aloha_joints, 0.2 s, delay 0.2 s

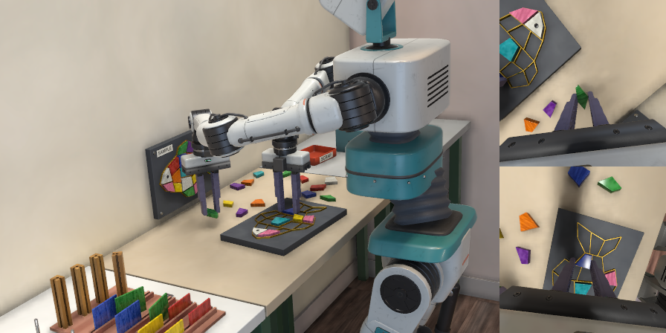R joints 83 18 -103 106 -101 77 1, 363 -25 39, 0 0 -100, -100 1 0, 37. L joints 76 13 -85 62 -103 85 10, 558 82 49, 0 0 -100, 63 78 0, 26. Torso joints 386. Base. Camera -524 1591 751, 50 -81 -30, -86 -51 -8
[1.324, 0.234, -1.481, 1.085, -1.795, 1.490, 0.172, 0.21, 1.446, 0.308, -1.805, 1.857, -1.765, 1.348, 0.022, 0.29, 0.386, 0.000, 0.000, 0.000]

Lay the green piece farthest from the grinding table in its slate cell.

[1.324, 0.234, -1.481, 1.084, -1.794, 1.490, 0.172, 0.16, 1.444, 0.307, -1.806, 1.857, -1.769, 1.346, 0.023, 0.41, 0.386, 0.000, 0.000, 0.000]
